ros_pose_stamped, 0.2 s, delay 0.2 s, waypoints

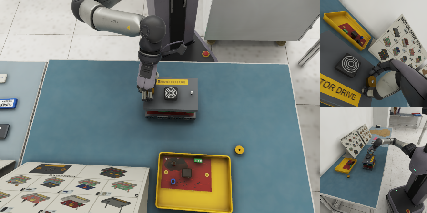R 411 -375 120, 0 2 -100, 69 -72 -1, 33, tips 12 17 104, 20 62 105, 5 62 105, -8 34 55. Base. Camera 711 -471 775, -34 13 -93, 47 88 -5
pose: {position: {x: 0.4110, y: -0.3746, z: 0.1197}, orientation: {x: -0.928, y: -0.373, z: -0.002, w: 0.008}}
gripper: {position: 0.0327}
thumb: {thumb_x: 0.0123, thumb_y: 0.0165, thumb_z: 0.1045}
index: {index_x: 0.0196, index_y: 0.0616, index_z: 0.1053}
middle: {middle_x: 0.0051, middle_y: 0.0620, middle_z: 0.1053}
ring: {ring_x: -0.0084, ring_y: 0.0339, ring_z: 0.0546}
base: {forward: 0.0000, left: 0.0000, turn_left: 0.000}

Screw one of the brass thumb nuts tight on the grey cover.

pose: {position: {x: 0.4085, y: -0.3791, z: 0.1206}, orientation: {x: -0.648, y: -0.762, z: 0.000, w: 0.000}}
gripper: {position: 0.0329}
thumb: {thumb_x: 0.0124, thumb_y: 0.0167, thumb_z: 0.1045}
index: {index_x: 0.0200, index_y: 0.0612, index_z: 0.1052}
middle: {middle_x: 0.0057, middle_y: 0.0621, middle_z: 0.1053}
ring: {ring_x: -0.0084, ring_y: 0.0338, ring_z: 0.0552}
base: {forward: 0.0000, left: 0.0001, turn_left: 0.000}
